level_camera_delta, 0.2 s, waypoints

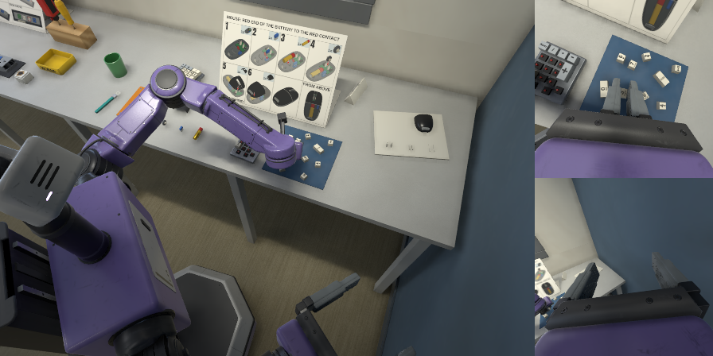R 110 474 72, 87 7 49, 50 -6 -87, 94. L 15 854 631, 13 77 62, 98 0 -20, 16. Camera 915, -5 85 52, 100 6 0

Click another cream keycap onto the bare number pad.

R499499501500500500500 L466480509500554500494
